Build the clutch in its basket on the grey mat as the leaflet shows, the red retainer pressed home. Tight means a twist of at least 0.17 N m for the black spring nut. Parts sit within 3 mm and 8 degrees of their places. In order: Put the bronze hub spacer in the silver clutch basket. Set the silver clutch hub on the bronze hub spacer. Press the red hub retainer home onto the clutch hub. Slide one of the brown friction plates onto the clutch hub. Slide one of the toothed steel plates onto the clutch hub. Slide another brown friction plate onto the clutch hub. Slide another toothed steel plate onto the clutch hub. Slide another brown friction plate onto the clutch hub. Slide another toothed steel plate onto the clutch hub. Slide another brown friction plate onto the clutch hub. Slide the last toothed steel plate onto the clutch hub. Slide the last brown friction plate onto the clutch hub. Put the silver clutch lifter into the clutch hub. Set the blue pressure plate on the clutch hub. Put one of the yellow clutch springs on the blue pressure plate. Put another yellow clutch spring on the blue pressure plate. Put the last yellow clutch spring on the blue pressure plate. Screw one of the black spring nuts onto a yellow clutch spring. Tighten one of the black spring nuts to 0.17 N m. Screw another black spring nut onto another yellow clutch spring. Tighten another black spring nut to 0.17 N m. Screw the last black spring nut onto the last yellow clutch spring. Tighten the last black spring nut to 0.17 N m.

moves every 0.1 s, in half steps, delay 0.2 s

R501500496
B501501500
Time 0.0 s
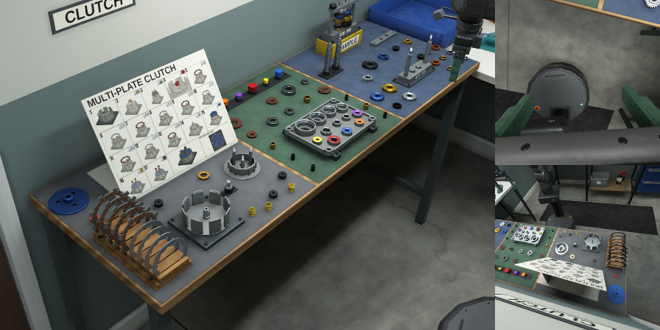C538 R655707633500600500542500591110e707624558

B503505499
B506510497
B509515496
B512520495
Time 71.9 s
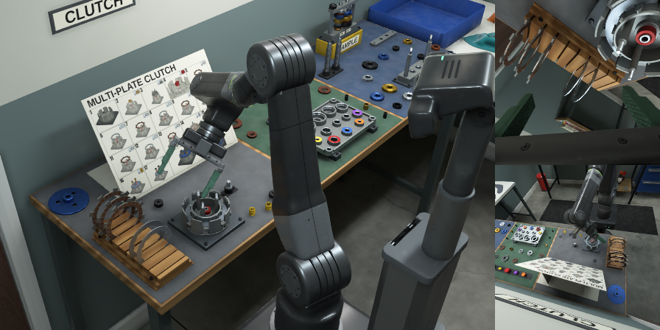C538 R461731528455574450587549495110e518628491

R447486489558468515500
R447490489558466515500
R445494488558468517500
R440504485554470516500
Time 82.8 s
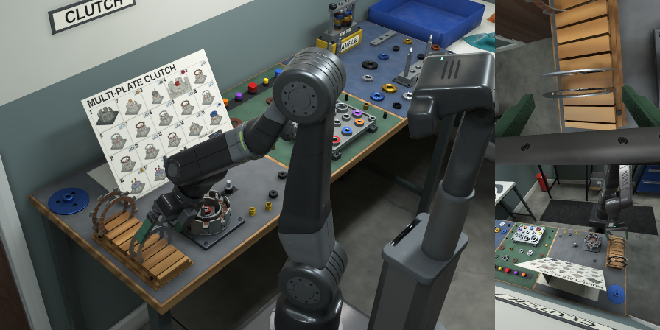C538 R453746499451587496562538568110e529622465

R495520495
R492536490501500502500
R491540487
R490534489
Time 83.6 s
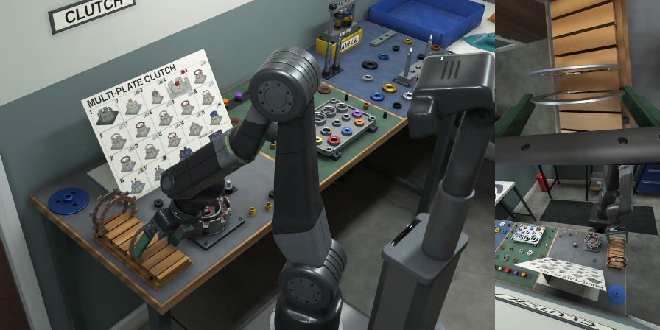C538 R451755496450587497562538569110e518624469

R500500500
hold
hold
hold
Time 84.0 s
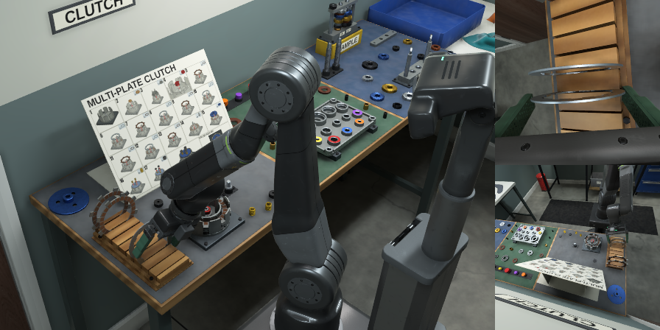C538 R451755496450587497562538569110e518624469

hold
hold
hold
R499474498
R500448498498500500500
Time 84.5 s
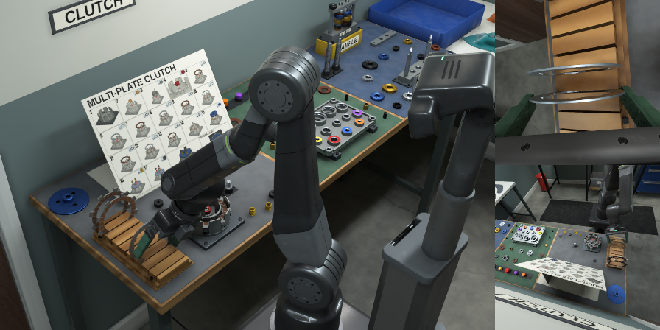C538 R451755497450587497562538569107e518624469

R503430503490504500500
R510430511482510498500
R517440521465520491500
R525454531450528485500
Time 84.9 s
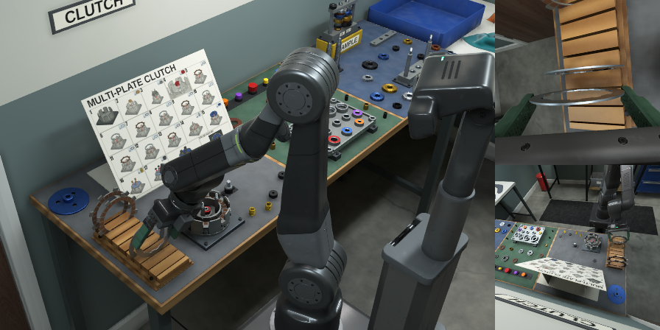C538 R451744497451587494564541565107e531622464

R530468538442532485500
R531478539440534485500
R531486539442534485500
R531490541442532485500
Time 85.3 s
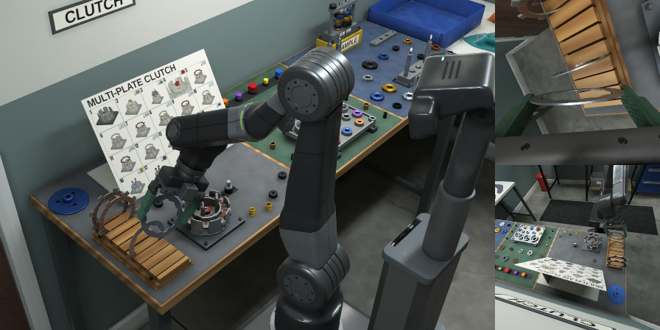C538 R457735504455585471579552531107e528623470

R532492543440532485500
R532494543442532485500
R533498541442534485500
R531500541442534485500
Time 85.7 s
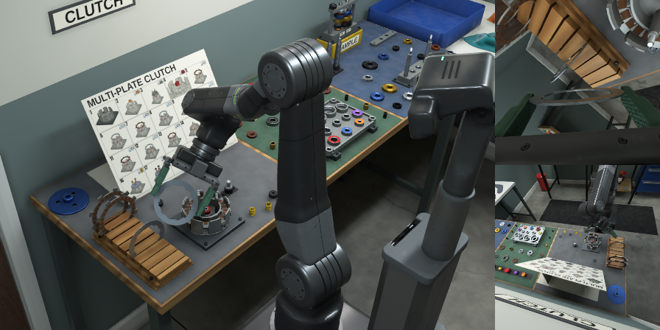C538 R464732513454571446587546486107e521626486

R531502543442532485500
R532506543444532486500
R534516546450530487500
R534526544457524489500
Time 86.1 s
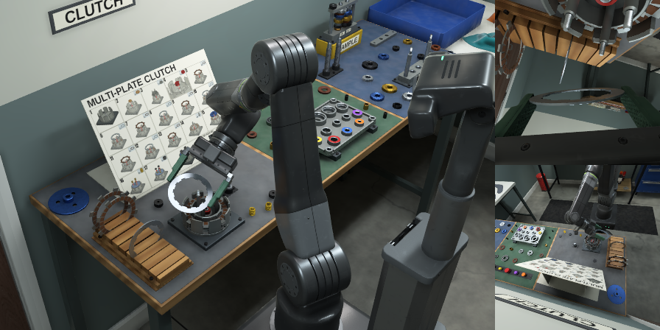C538 R471733523445549432583521448107e520634506

R524532529475514494500
R510532511
R502520499
hold
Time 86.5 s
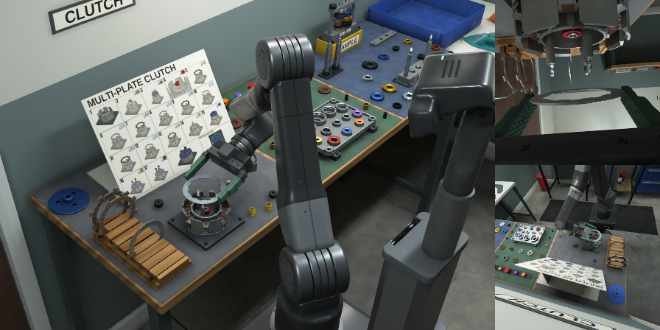C538 R477739532437534430574500433107e521642520

hold
hold
R500500498
R500502498
R500512498498500501500
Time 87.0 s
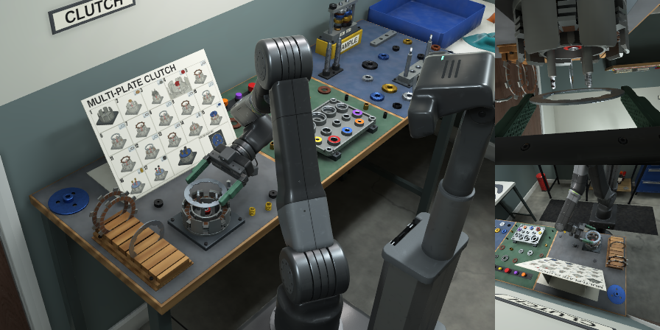C538 R477740532437535430575500433107e521642520

R500524498
R500530498498500501500
R500530498
R500526498
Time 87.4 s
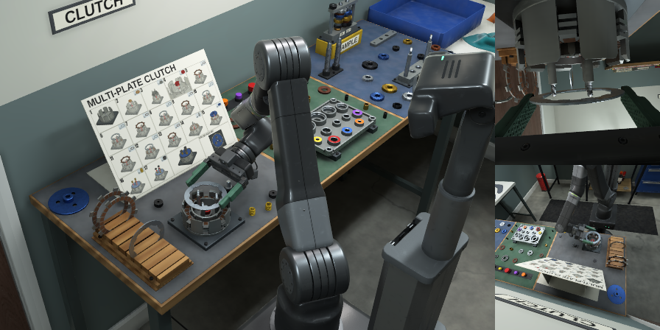C538 R477744532437533430575500433107e519645524

R501522496500500500510
R501512496
R500504498
hold
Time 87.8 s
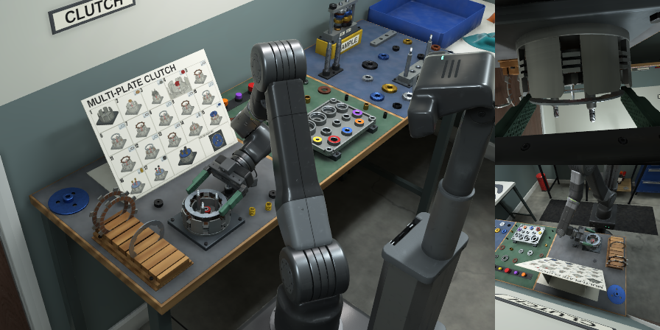C538 R477750532437532429575500433107e518648528

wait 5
R501498496
hold
hold
hold
R499470496506498501500
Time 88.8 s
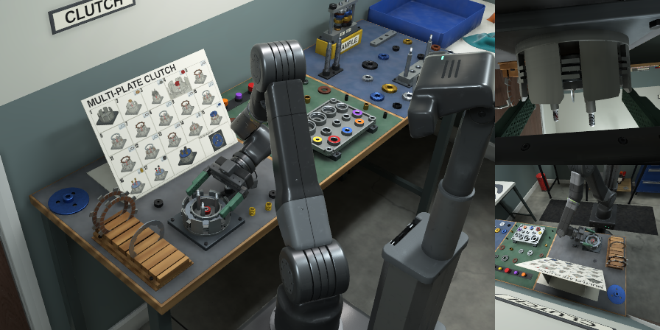C538 R477750532437533429575500433110e518648528

R495440497514494503500
R484432492531482508500
R471440493548472512500
R461452492558468515500
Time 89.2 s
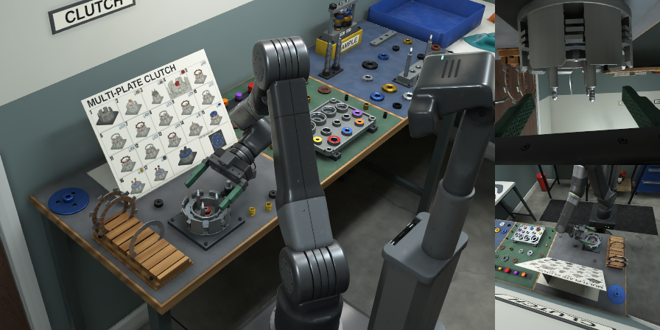C538 R476740531441539430579510439110e519641518

R457464491560466515500
R451474492562466516500
R446480495562466518500
R444484494560466515500
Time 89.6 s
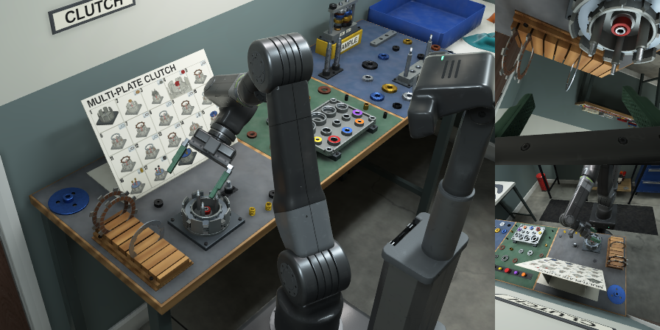C538 R466732530452564440587541473110e518631499

R444488494560466515500
R442490494560466515500
R439492495560468515500
R437494497562468516500
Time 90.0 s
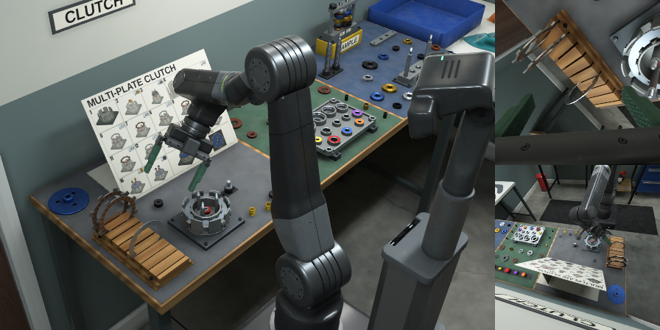C538 R453729529457582462583553519110e518627486

R435498494560468515500
R431506489552470515500
R429514488542476513500
R450524487525488506500
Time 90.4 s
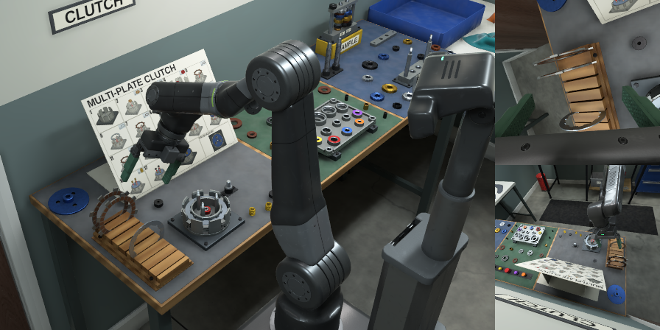C538 R438729528453587489567544560110e517625477

R474528487510496502500
R491518494
R499506498
hold
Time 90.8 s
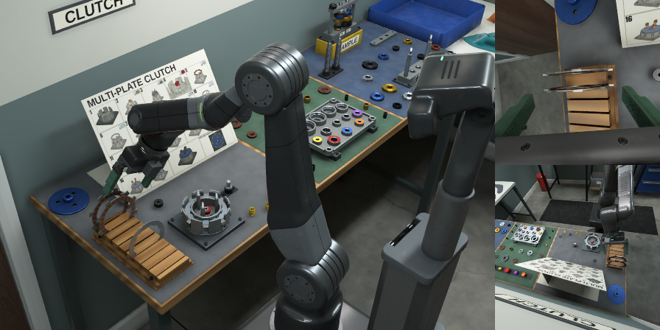C538 R430734525451587496562538569110e513626477

hold
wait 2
R504498501
hold
hold
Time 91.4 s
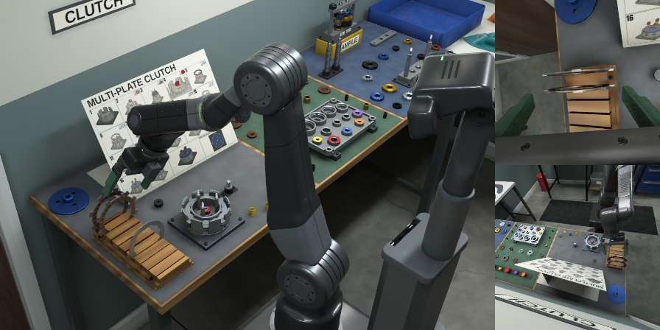C538 R430734526451587496562538569110e513626477

hold
R495518495
R490538489
R489542487
R491534487
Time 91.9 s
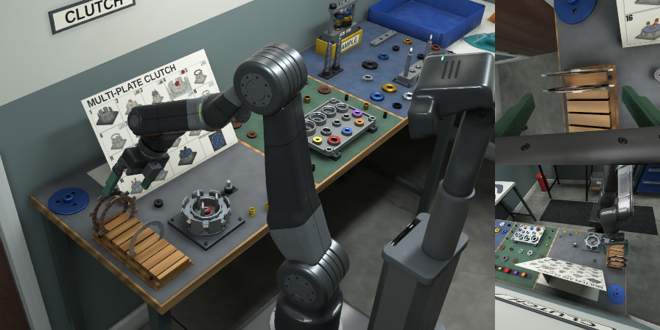C538 R430737525451587496562538569110e510627478

R496520491
hold
hold
R502498500500500502470
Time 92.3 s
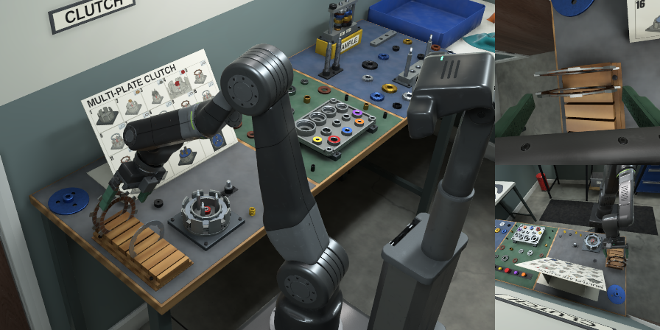C538 R428744523451587496562538569110e507628479

hold
R500500500
R500500498
hold
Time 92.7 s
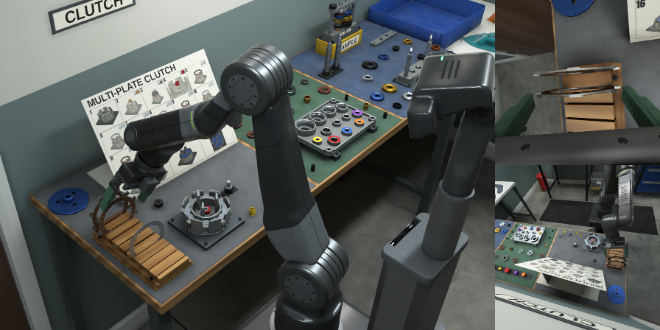C538 R428744523450587496562539569110e507628479

hold
hold
hold
R502474499
R502448499
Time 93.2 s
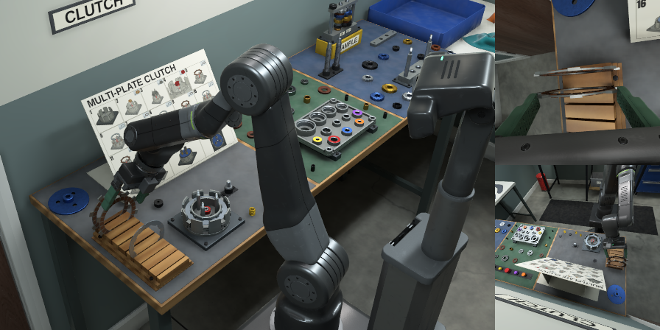C538 R428744523450586496561539569097e507628479

R508434500494504500500
R517436504487510501500
R534446513472524503500
R549460517457536506500
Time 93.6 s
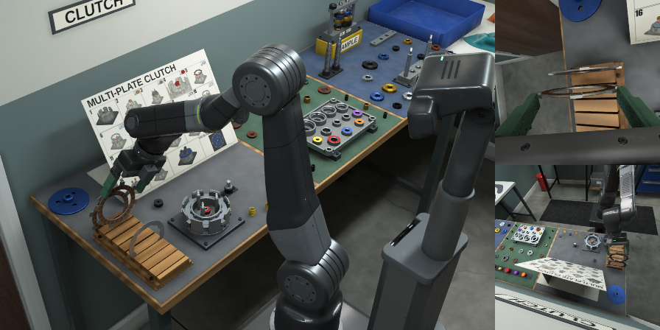C538 R429731523450586494564542564097e515626475

R555474518451542508500
R558484517449542508500
R558492515449542508500
R558498515449542508500
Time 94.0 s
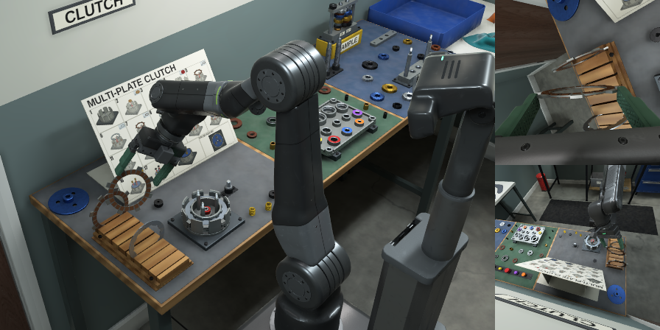C538 R441725527441578481575562524097e522625477

R559500513449542506500
R559502511449542506500
R558506508449544508500
R558508508449544508500
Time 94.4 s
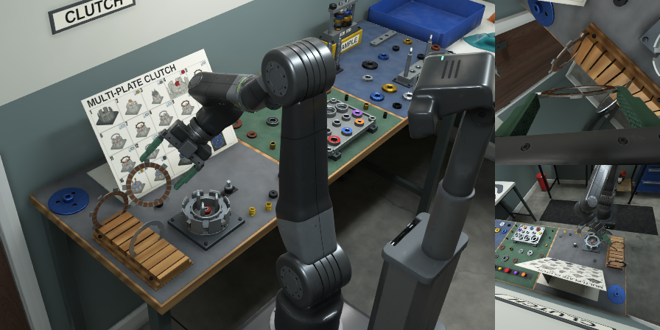C538 R454725530429566473571565473097e526625481

R558508506449542506500
R559510504449542506500
R557512504449542508500
R555514503451542508500
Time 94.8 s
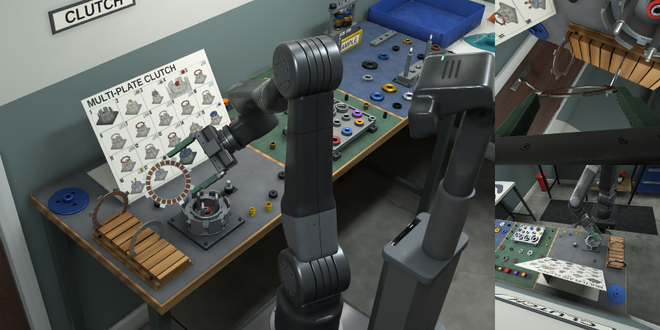C538 R467727532417551476550549429097e530625486

R555516502451542506500
R556520500451542506500
R555528502455536507500
R553538503464530505500
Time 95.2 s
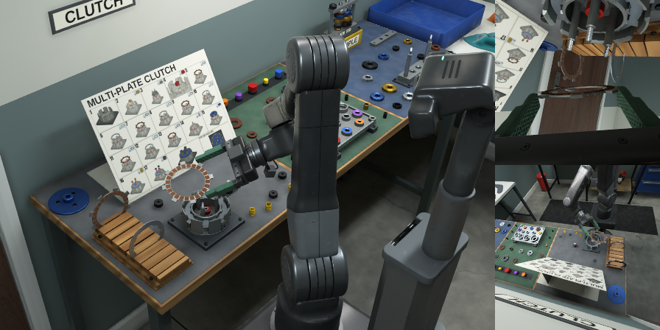C538 R479731533408538488520517404097e535627492

R534542502479518503500
R515540500
R504526499
R500508498500500498500
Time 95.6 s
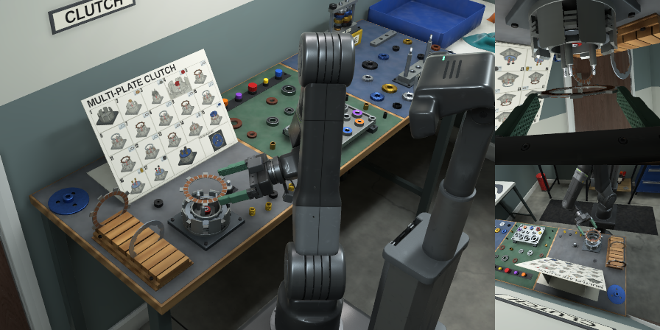C538 R487739533406534495505500400097e539631503

hold
hold
hold
hold
